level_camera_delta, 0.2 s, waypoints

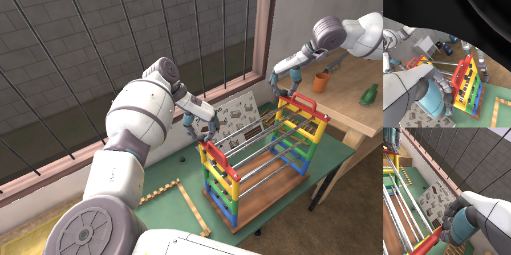R 328 503 724, 7 100 -5, -85 9 52, 26, tips 21 33 153, 34 76 155, 9 81 154. L -32 501 504, -7 100 2, -99 -8 13, 26, tips 21 -32 153, 34 -79 155, 9 -78 154. Base. Camera 918, -9 67 74, 99 13 0

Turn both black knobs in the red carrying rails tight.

R500500500501491500508t500496500i500505500m500504500 L499500500499491502508t500503500i500495500m500495500 B500499500
